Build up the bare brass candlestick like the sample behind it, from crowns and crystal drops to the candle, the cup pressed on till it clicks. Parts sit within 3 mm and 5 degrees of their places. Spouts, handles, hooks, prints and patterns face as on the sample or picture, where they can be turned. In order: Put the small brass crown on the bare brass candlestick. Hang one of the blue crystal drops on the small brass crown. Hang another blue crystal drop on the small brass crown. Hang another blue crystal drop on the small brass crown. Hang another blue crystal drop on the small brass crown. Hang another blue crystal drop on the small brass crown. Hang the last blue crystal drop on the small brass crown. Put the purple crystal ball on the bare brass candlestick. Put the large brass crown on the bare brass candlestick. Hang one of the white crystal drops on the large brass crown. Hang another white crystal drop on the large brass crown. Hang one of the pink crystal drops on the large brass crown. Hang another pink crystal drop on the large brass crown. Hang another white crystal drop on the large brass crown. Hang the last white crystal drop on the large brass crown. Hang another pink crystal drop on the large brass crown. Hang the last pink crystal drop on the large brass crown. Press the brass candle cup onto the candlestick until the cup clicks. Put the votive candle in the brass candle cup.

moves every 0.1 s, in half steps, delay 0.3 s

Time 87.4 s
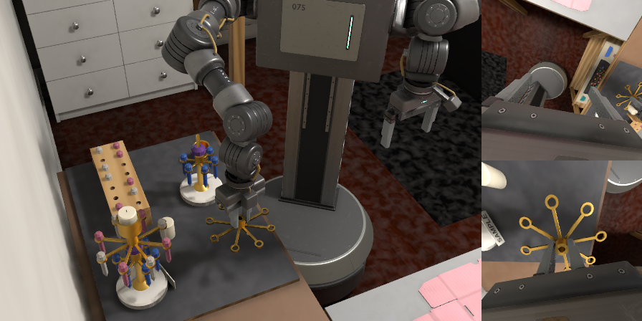C542 R498744476500600499577501563023e466652524 L595701496500600500411500454110e652609513

R450436592502474501500
R444436586502474501500
R440436586503476499500
R440436584503476499500e430448576
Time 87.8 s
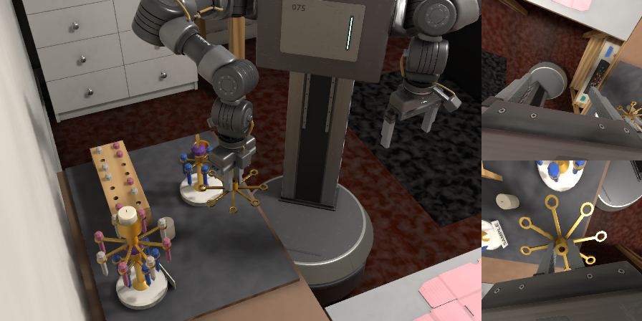C542 R492731494500600499566501575023e450640534 L595701496500600500411500454110e652609513

R440436584502476501500e440434586
R441442582502474501500e448438587
R447456578502474501500e450460582
R457482563502476501500e456486560
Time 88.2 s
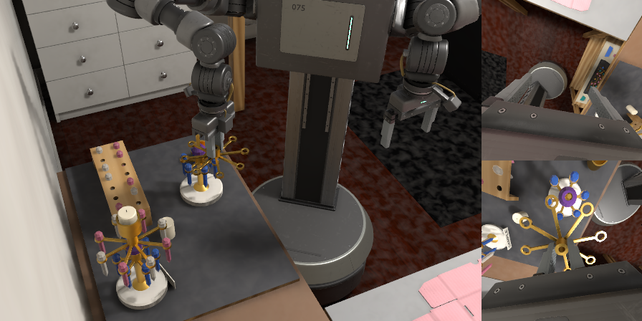C542 R480718511500600499552501585023e436629549 L595701496500600500411500454110e652609513

R473512537502482501500e472508528
R488526515503490499500e486516503
R497520503e494510498
hold
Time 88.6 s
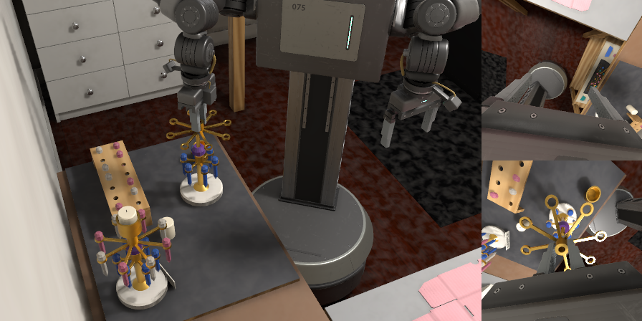C542 R472714523500600499538501592023e428625561 L595701496500600500411500454110e652609513

hold
hold
hold
hold
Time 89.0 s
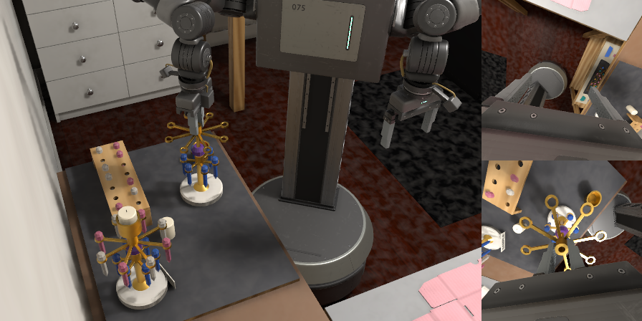C542 R471716523500600500537500593023e427626561 L595701496500600500411500454110e652609513

hold
hold
hold
R500506500
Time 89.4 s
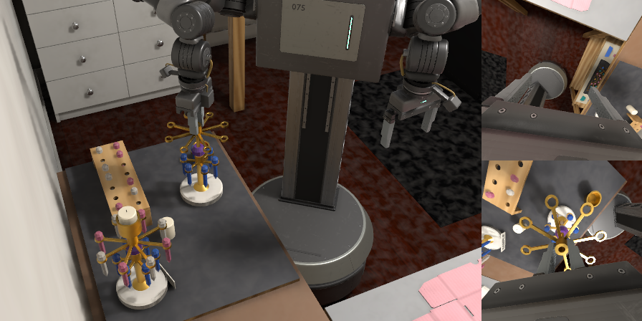C542 R471716523500600500537500593023e427626561 L595701496500600500411500454110e652609513

R500516500
R501522498
R501522498
R502530501
R500538500
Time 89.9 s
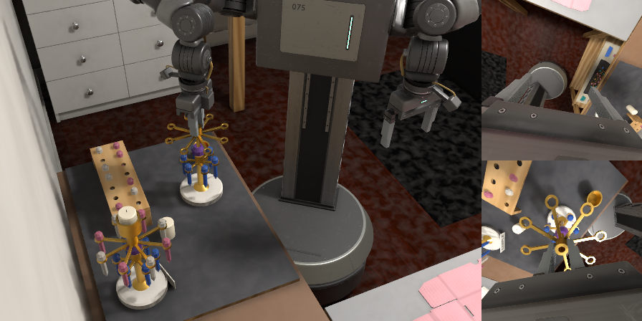C542 R471719523500600500537500593023e427628560 L595701496500600500411500454110e651609513

R500534500
R500522500
R500512500
R500508500499498502513
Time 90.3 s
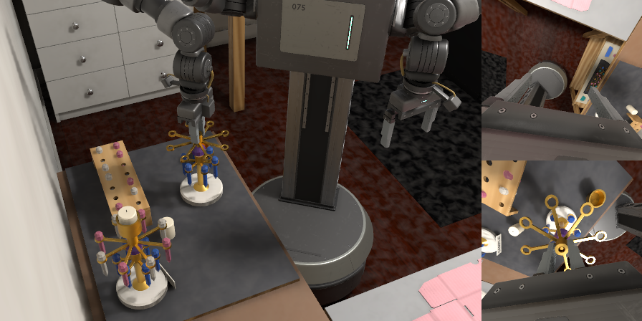C542 R471726523500600500537500593023e426632557 L595701496500600500411500454110e652609513

hold
R500502500500500500500
R500500500
hold
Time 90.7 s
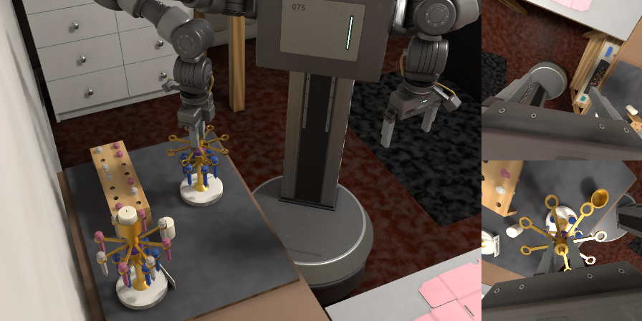C542 R471728523499600500536500593031e427633556 L595701496500600500411500454110e652609513

hold
R500478500
R495458502500500500494
R469458509500498500500
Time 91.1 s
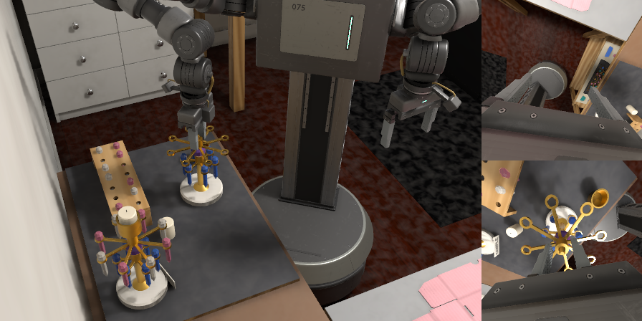C542 R471728523500600500537500593036e426634556 L595701496500600500411500454110e652609513

R437474515e464490555
R409496508500498500500e456506560
R397510495500498500500
R400518471500496500500
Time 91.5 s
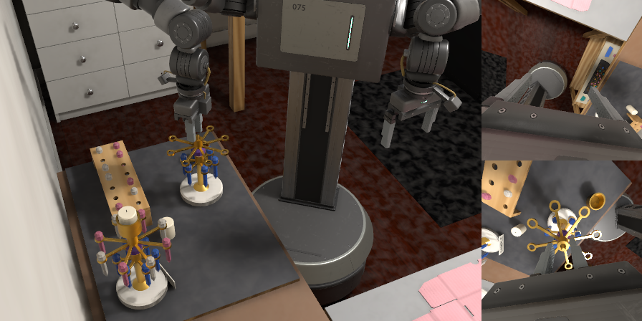C542 R466721524500600500536500593030e423630563 L595701496500600500411500454110e652609513

R406520449
R415524436
R420532434499498502500
R428550436499496502500e512526464
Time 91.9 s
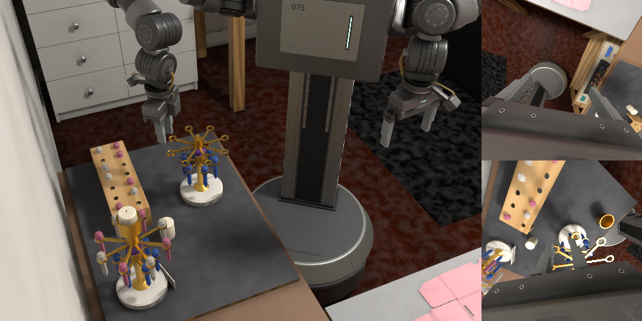C542 R446723520501600500534500594030e417635570 L595701496500600500411500454110e652609513

R439568447499496502500e510538461
R458586463499496502500e500564466
R476590478
R491578490
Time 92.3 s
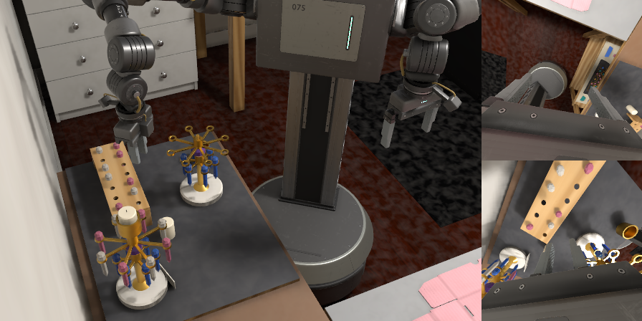C542 R432732508500600501532499595030e418640564 L595701496500600500411500454110e652609513

R497556497497498501500
R503526499
R502508501
hold
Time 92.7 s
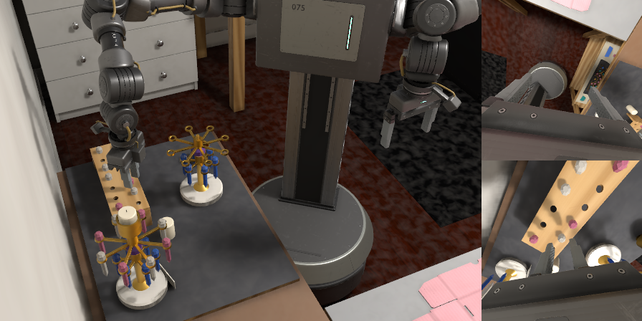C542 R429747505500600500531500595030e417652560 L595701496500600500411500454110e652609513

hold
hold
R502518501
R503534499
R502536501
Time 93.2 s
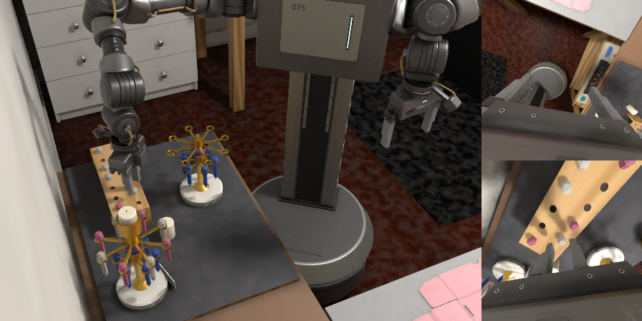C542 R429749506500600500530500595030e417652560 L595701496500600500411500454110e651609513

R501522498
R500510500
hold
hold
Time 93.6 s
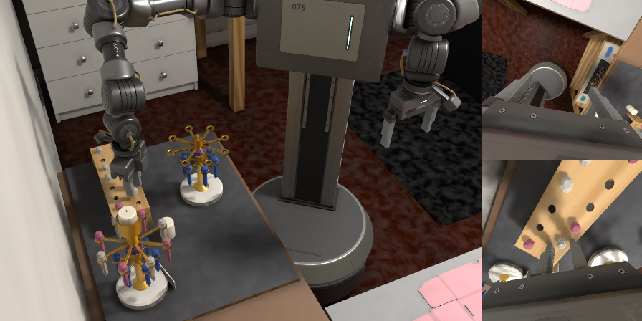C542 R429754506500600500530500595030e417656558 L595701496500600500411500454110e652609513

R500500500500500500479
hold
hold
hold
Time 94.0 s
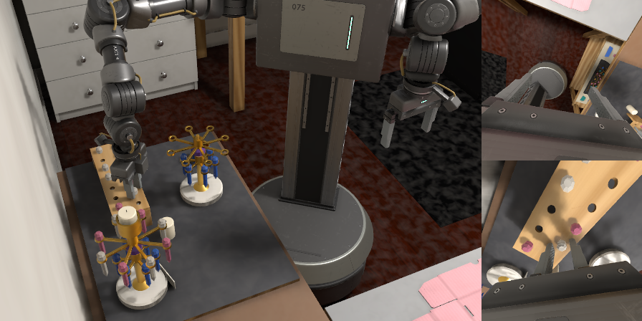C542 R429755505500600500530500595030e417656558 L595701496500600500411500454110e652609513

hold
hold
R502496501
R502474501
